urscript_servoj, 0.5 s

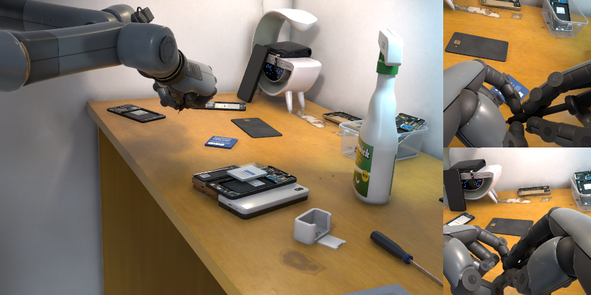R joints -16 30 -15 114 24 -33 58, 516 -219 108, 28 65 -71, 92 -39 2, 1, tips 17 37 123, 24 54 124, 6 55 124, -14 43 56. L joints 34 6 -60 75 27 -42 80, 524 -203 79, -26 -65 -71, -96 9 27, 2, tips 17 -32 108, 25 -56 109, 6 -45 64, -14 -43 56. Torso joints 723. Base. Camera -174 -1048 377, 65 68 -32, 73 -68 4
servoj([-0.2764, 0.5198, -0.2675, 1.9853, 0.4205, -0.5778, 1.0058]) # right
rq_move(252) # right
set_thumb([0.017, 0.037, 0.123]) # right
set_index([0.024, 0.054, 0.124]) # right
set_middle([0.006, 0.055, 0.124]) # right
set_ring([-0.014, 0.043, 0.056]) # right
servoj([0.5900, 0.1065, -1.0492, 1.3005, 0.4641, -0.7381, 1.3948]) # left
rq_move(250) # left
set_thumb([0.017, -0.032, 0.108]) # left
set_index([0.025, -0.056, 0.109]) # left
set_middle([0.006, -0.045, 0.064]) # left
set_ring([-0.014, -0.043, 0.056]) # left
set_torso([0.723])
set_base([0.000, 0.000, 0.0000])

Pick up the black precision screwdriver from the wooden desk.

rq_move(255) # right
set_thumb([0.018, 0.054, 0.117]) # right
set_index([0.023, 0.047, 0.120]) # right
set_middle([0.006, 0.046, 0.121]) # right
servoj([0.5902, 0.1065, -1.0491, 1.3002, 0.4650, -0.7384, 1.3946]) # left
rq_move(216) # left
set_thumb([0.018, -0.024, 0.108]) # left
set_index([0.026, -0.066, 0.109]) # left
set_middle([0.006, -0.045, 0.070]) # left
set_ring([-0.014, -0.040, 0.064]) # left
set_base([0.000, 0.000, -0.0002])
